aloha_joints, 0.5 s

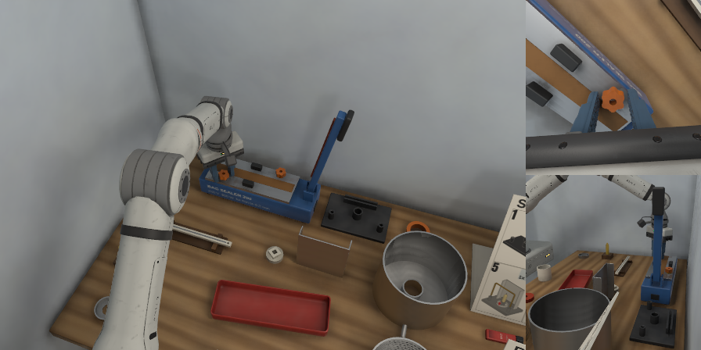R joints -7 50 71 -1 59 142, 723 74 91, 0 -1 -100, -71 71 -1, 35. Torso joints 452. Camera -16 -270 1062, 61 19 -77, 29 -96 -1
[-0.114, 0.868, 1.240, -0.012, 1.032, 2.477, 0.32, 0.452]

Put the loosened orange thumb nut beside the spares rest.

[-0.114, 0.869, 1.238, -0.012, 1.032, 2.479, 0.00, 0.452]
